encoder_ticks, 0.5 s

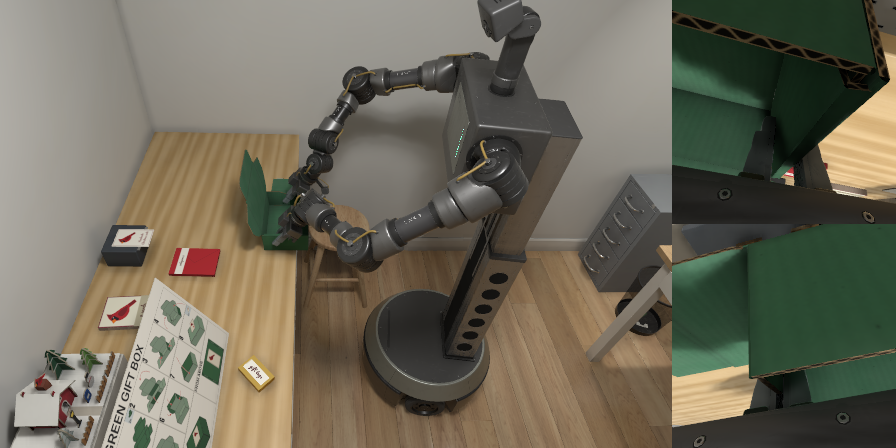R joints 72 18 -114 77 -31 -37 131, 643 -135 836, 57 7 -82, -13 99 0, 2. L joints 50 12 -70 73 -41 -64 114, 639 83 849, 57 5 -82, -13 99 -3, 17. Torso joints 847. Base. Camera 399 1097 1976, 3 -70 -71, -99 -10 5
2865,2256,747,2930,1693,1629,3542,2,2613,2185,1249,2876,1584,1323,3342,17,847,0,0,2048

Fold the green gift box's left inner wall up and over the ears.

2866,2258,746,2931,1694,1633,3539,0,2614,2176,1249,2857,1575,1313,3339,9,846,0,0,2048
